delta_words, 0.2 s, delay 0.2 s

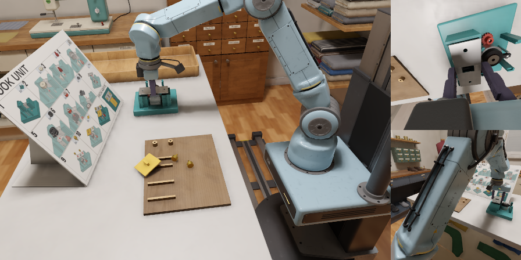R -149 456 851, -2 100 3, -10 -4 99, 44. Camera 542, -2 59 81, 100 3 0

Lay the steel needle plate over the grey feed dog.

R down 7 tipaway 0 close 5
